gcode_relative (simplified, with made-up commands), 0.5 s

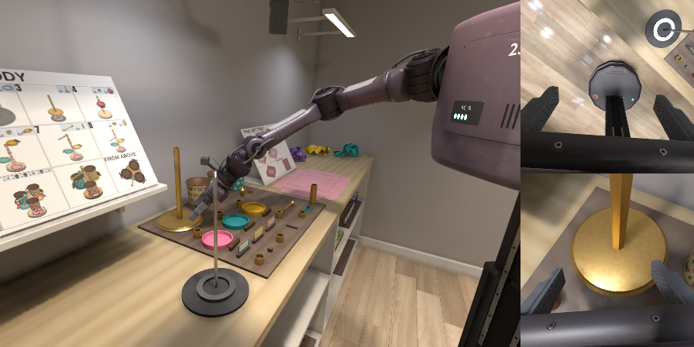R 660 -432 64, 67 -2 -74, -3 -100 0, 100. L 499 116 521, 0 0 -100, 0 -100 0, 110. Base. Camera 557 398 443, -12 -95 -29, -99 12 4

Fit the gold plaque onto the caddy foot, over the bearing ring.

T1 G91 G1 X5.9 Y-15.7 Z0.6 A0.2 B0.3 C-1.0 S100.1
